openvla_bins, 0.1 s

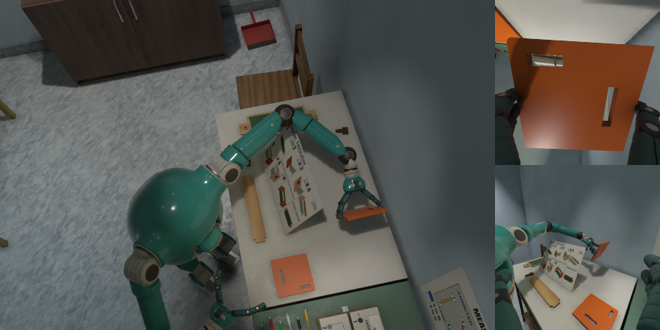R -18 421 1431, 60 -74 30, 79 50 -36, 126, tips 0 -97 130, 12 95 133, -12 95 133. L 452 191 1665, 22 98 -1, 97 -21 9, 126, tips 0 87 138, 12 -87 139, -12 -87 138. Base. Camera 1827, -6 -43 -90

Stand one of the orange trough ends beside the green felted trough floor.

129 129 132 132 133 128 255 128 128 128 128 128 128 128 128 128 132 133 111 114 116 125 255 128 128 128 128 128 128 128 128 128 128 128 128
